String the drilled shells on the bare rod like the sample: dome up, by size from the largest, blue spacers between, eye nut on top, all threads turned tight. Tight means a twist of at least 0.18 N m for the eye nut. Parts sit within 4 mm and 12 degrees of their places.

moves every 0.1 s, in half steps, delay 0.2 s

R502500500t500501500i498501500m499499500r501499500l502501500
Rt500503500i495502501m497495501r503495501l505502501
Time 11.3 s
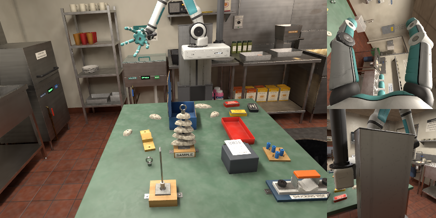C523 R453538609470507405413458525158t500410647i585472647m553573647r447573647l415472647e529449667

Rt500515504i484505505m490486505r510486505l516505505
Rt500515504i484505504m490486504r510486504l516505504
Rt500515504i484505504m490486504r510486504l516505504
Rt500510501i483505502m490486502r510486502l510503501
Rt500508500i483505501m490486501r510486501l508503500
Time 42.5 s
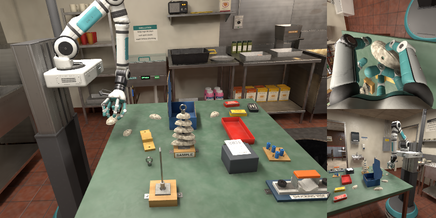C523 R426625520479577440576552540051t500451647i529489648m487483593r481523648l453485647e441475558

B539451500
B537454500
B534457500
B531462499
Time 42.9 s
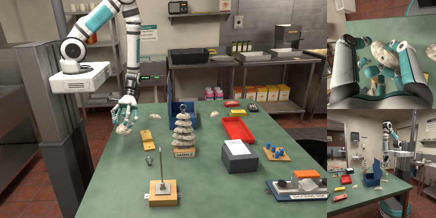C523 R444625497479577440576552540051t500451647i529489648m487483593r481523648l453485647e458475535

B527467499
B523472500
B518477500
B513483500
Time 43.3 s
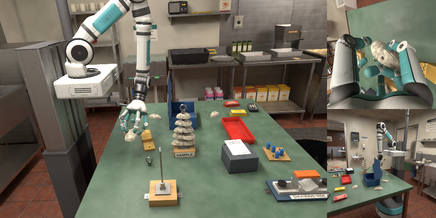C523 R457626478479577440576552540051t500451647i529489648m487483593r481523648l453485647e472475517

B508489500
hold
hold
hold
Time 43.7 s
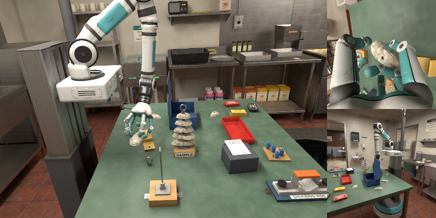C523 R463625470479577440576552540051t500451647i529489648m487483593r481523648l453485647e478475509

hold
hold
hold
hold
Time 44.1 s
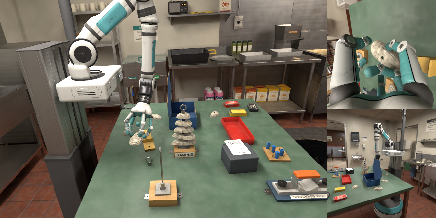C523 R463625471479577440576552540051t500451647i529489648m487483593r481523648l453485647e478475509

hold
R500482494500518500500
R501464490500536500500
R503452486500550500500
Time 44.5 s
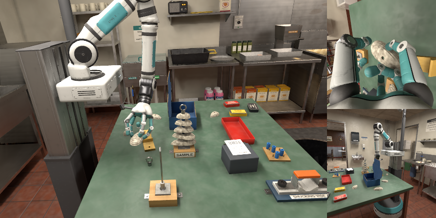C523 R463625470479577440576552540051t500451647i529489648m487483593r481523648l453485647e478475508

R505448486500560500500
R505448486500564500500
R505452484500566500500
R503456482500566500500
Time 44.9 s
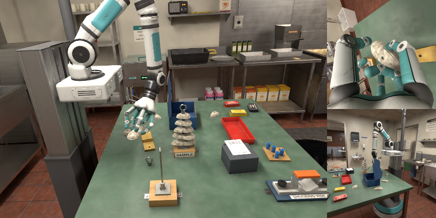C523 R463616468459577451585552510051t500451647i529489648m487483593r481523648l453485647e472467497

R502458478500564500500
R502460476500564500500
R502464474500566500500
R504468472500566502500
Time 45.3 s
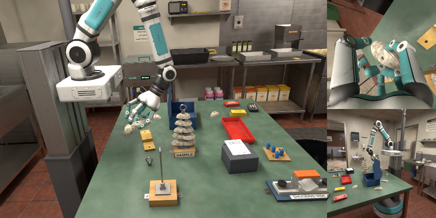C523 R464606466441577477579552468051t500451647i529489648m487483593r481523648l453485647e466462483

R504470470500564502500
R503474468500564500500
R503476466498564500500
R503478466500564500500
